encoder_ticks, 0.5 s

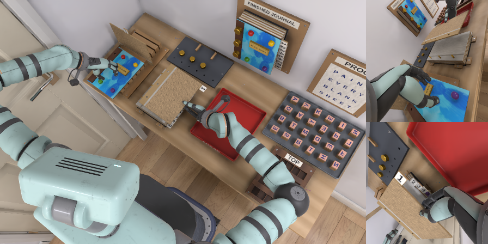R joints 69 38 -70 98 -97 35 -36, 470 107 98, 7 99 9, 1 9 -100, 0, tips 13 35 103, 20 44 105, 5 45 105. L joints 33 114 -47 113 138 -34 -29, 414 423 118, 0 0 -100, -83 55 0, 38, tips 12 -14 104, 20 -65 106, 5 -65 105. Torso joints 243. Base. Camera 163 -223 1029, 24 29 -92, 54 -83 -12
2830,2476,1247,3165,948,2441,1642,0,13,35,103,20,44,105,5,45,105,2422,3349,1511,3335,3623,1658,1723,38,12,-14,104,20,-65,106,5,-65,105,243,0,0,2048

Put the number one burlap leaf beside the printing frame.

2779,2700,1289,3311,1045,2518,1515,0,20,72,76,14,23,93,3,23,91,2422,3348,1510,3334,3624,1657,1721,38,12,-14,104,20,-64,105,5,-64,105,243,0,0,2048
